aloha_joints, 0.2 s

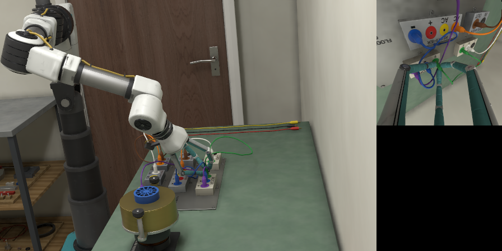R joints 74 89 -99 92 127 -38 -65, 506 -537 58, 48 42 -77, 55 54 64, 12, tips 0 -15 199, 10 5 198, -10 5 198. Torso joints 457. Base. Camera 516 -1955 664, -3 95 -31, 99 0 -11
[1.299, 1.559, -1.725, 1.612, 2.215, -0.672, -1.138, 0.07, 0.000, -0.015, 0.199, 0.010, 0.005, 0.198, -0.010, 0.005, 0.198, 0.457, 0.000, 0.000, 0.000]

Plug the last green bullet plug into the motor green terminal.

[1.294, 1.564, -1.724, 1.621, 2.210, -0.670, -1.138, 0.00, 0.000, -0.015, 0.199, -0.001, 0.002, 0.194, 0.001, 0.002, 0.194, 0.457, 0.000, 0.000, 0.000]
